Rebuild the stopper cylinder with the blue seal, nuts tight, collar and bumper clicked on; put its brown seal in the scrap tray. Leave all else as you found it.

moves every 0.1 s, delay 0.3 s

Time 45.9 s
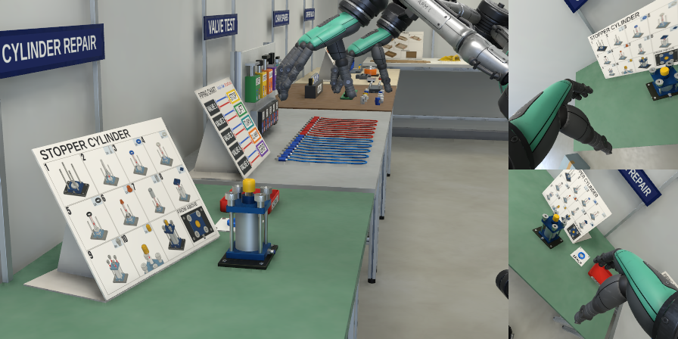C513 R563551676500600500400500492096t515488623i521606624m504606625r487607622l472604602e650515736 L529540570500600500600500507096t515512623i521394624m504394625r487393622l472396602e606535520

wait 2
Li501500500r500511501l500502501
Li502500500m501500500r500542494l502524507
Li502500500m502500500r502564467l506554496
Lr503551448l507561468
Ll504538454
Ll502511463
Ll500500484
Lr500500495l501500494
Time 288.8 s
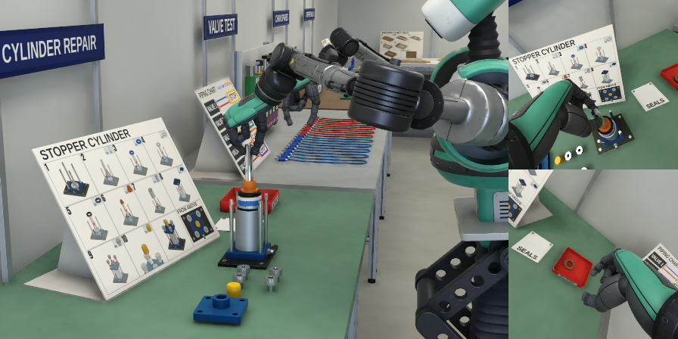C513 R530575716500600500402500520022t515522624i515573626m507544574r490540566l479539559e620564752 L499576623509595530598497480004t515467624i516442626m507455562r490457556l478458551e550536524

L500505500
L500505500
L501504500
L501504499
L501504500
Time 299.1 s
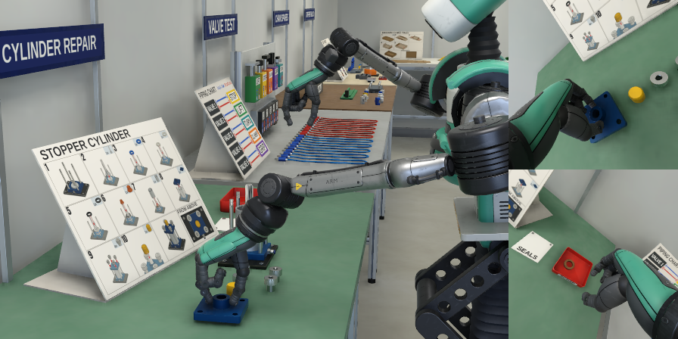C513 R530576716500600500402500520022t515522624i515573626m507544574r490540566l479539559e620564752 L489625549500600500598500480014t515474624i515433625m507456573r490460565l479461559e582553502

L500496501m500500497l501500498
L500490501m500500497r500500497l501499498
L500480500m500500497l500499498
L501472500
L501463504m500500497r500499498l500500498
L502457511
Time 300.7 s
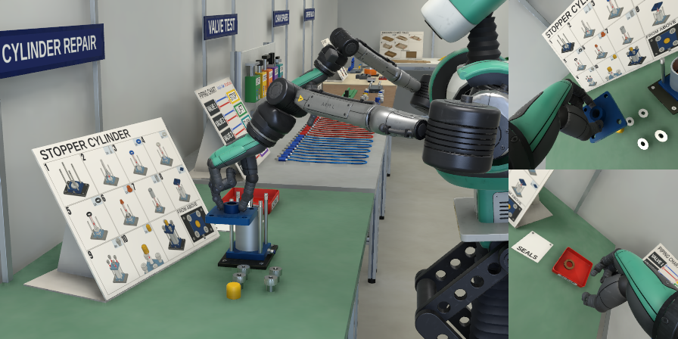C513 R530576716500600500402500520022t515522624i515573626m507544574r490540566l479539559e620564752 L492589576499600500598501478013t515473624i515434625m507455562r490458556l478458551e572546506

L508498550
L509499550
L509500549
L507500545
L505501535e482492528
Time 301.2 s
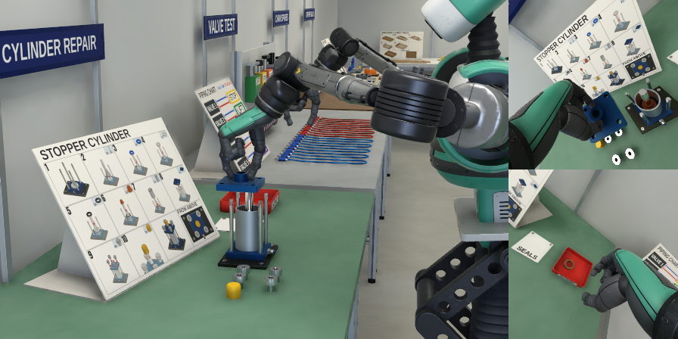C513 R530575716500600500402500520022t515522624i515573626m507544574r490540566l479539559e620564752 L496582602500600500597500477013t515473624i515434625m507455562r490458556l478458551e556538518

L504505522e489496519
L503506510e495499509
L501503503
hold
hold
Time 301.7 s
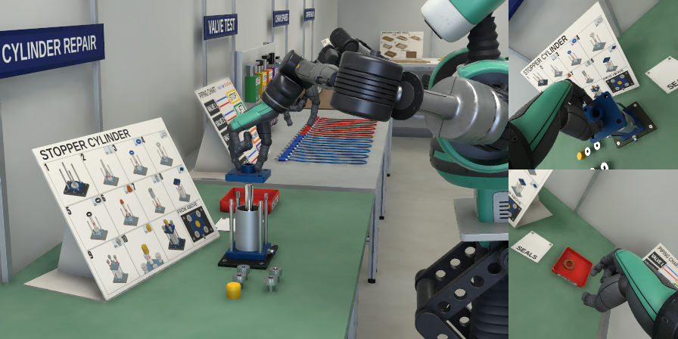C513 R530576716500600500402500520022t515522624i515573626m507544574r490540566l479539559e620564752 L499584623500600500597500477013t515473624i515434625m507455562r490458556l478458551e544533534

hold
hold
hold
L501499499
hold
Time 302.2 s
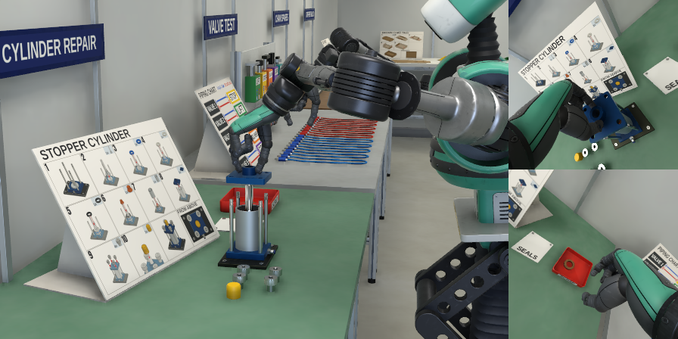C513 R530575716500600500402500520022t515522624i515573626m507544574r490540566l479539559e620564752 L499585623500600500597500477013t515473624i515434625m507455562r490458556l478458551e543534534

hold
hold
L500500499
L500502499502499499500
L500504499503499499500
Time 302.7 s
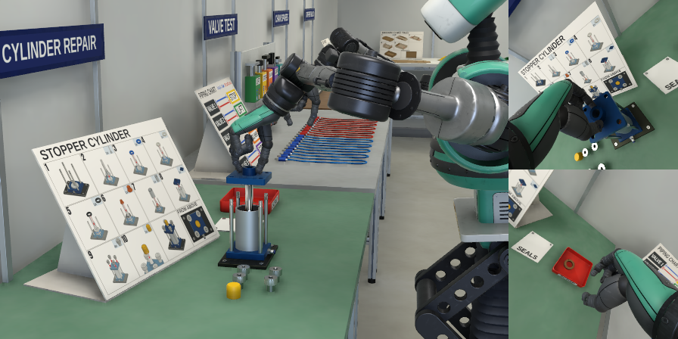C513 R530576716500600500402500520022t515522624i515573626m507544574r490540566l479539559e620564752 L499585623500600500597500477013t515473624i515434625m507455562r490458556l478458551e544534534

L500504499
L500504499
L500504500
L500505500
L501505500
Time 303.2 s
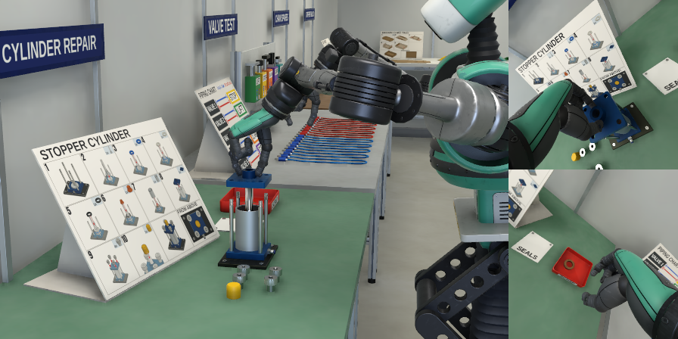C513 R530575716500600500402500520022t515522624i515573626m507544574r490540566l479539559e620564752 L499587623501600503598500478013t515473624i515434625m507455562r490458556l478458551e544535533

L501504500
L500504500
L500504500
L500504500
L500504500
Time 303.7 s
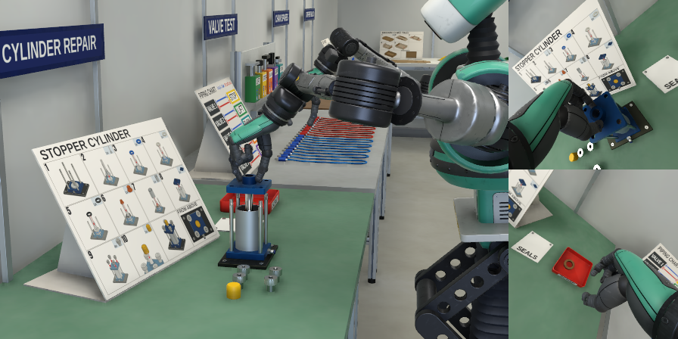C513 R530576716500600500402500520022t515522624i515573626m507544574r490540566l479539559e620564752 L499590623501600503598500478013t515473624i515434625m507455562r490458556l478458551e544536533

L500505500
L501505500
L501504499
L500504499
L500504500
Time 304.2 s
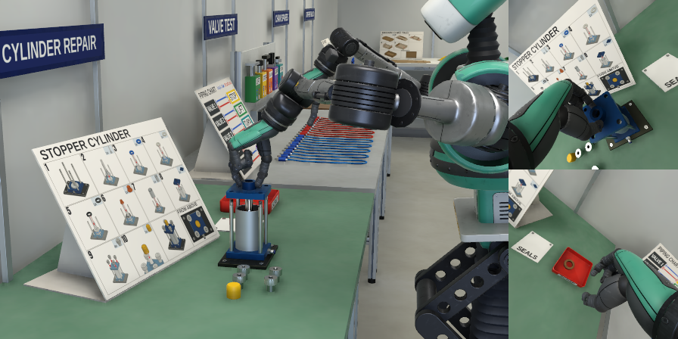C513 R530576716500600500402500520022t515522624i515573626m507544574r490540566l479539559e620564752 L499592623501600503598500478013t515473624i515434625m507455562r490458556l478458551e543537533

L500505500
L500505500
L500504499
L500504499
L500504500
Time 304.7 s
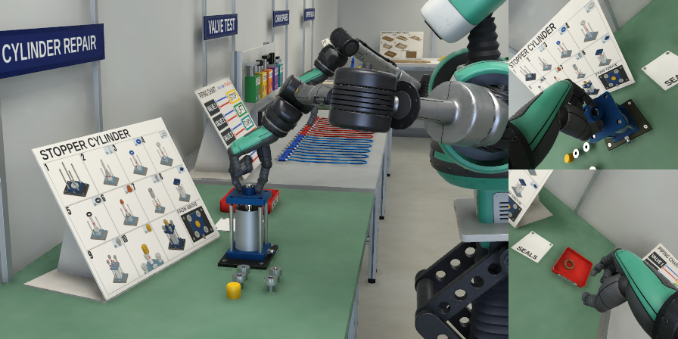C513 R530576716500600500402500520022t515522624i515573626m507544574r490540566l479539559e620564752 L499595623501600503598500478013t515473624i515434625m507455562r490458556l478458551e543539533

L501504500
L501504500e500497501
L500505500e500499500
L500504500e500501499
L500505499
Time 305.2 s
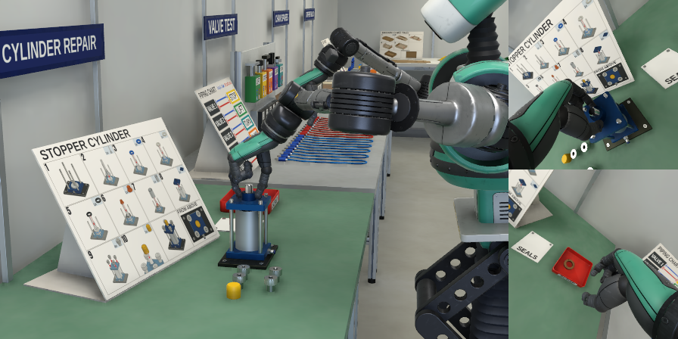C513 R530576716500600500402500520022t515522624i515573626m507544574r490540566l479539559e620564752 L499598623501600503598500478013t515473624i515434625m507455562r490458556l478458551e543540533

L500499500
hold
L500499500
hold
hold
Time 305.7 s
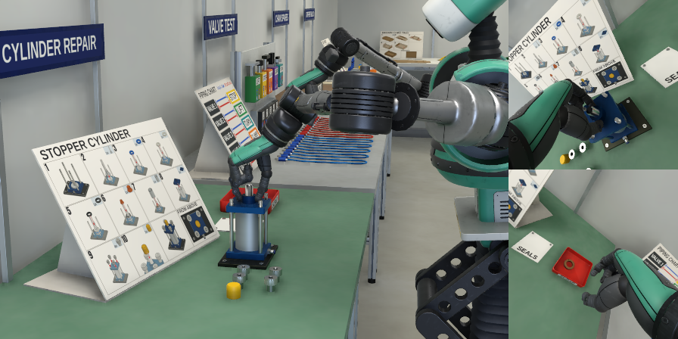C513 R530575716500600500402500520022t515522624i515573626m507544574r490540566l479539559e620563752 L499600623500600503598500478013t515473624i515434625m507455562r490458556l478458551e543540533

hold
L500500499t501490498i501509498
Lt500498500i500502500
Lt500501500i500499500
Lt500501500i500499500
Lt500502500i500498500
Lt500502500i500498500
hold
Lm500501503r500501502l500501501
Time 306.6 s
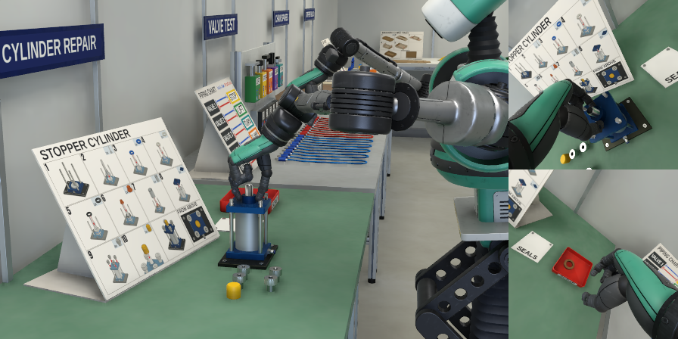C513 R530575716500600500402500520022t515522624i515573626m507544574r490540566l479539559e620563752 L499600623501600503598500478016t515475624i515432625m507455562r490458556l478458551e543540533

Lt500501500i500499500m500501506r500503503l501503503
Lr500501506l500501504
Lm499500506r500501504l500501503
L500499500m499500506r500500503l500501506
L501493500r500500502
L501478499m500500503r500500502l501500504
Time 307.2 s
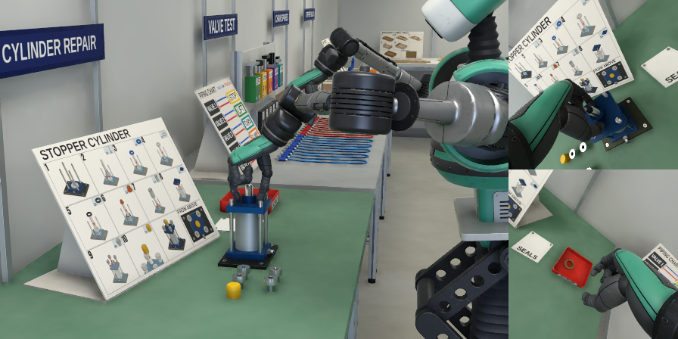C513 R530575716500600500402500520022t515522624i515573626m507544574r490540566l479539559e620563752 L499600623501600503598500478019t515477624i515430625m507456568r490460561l478460554e543540533

L502469492m500500502r500500502
L506473475499499500500r500500502
L510483459498499500500r500500502
L511494450498499500500e533505461
L512505448
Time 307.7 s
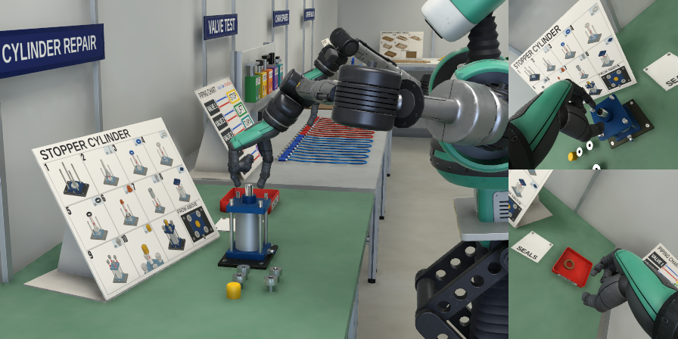C513 R530576716500600500402500520022t515522624i515573626m507544574r490540566l479539559e620563752 L500590620500600502598500478019t515477624i515429625m506457574r490460564l479461559e544538531

L511515451499499500500
L510524454
L510529457
L510533460
L508538466
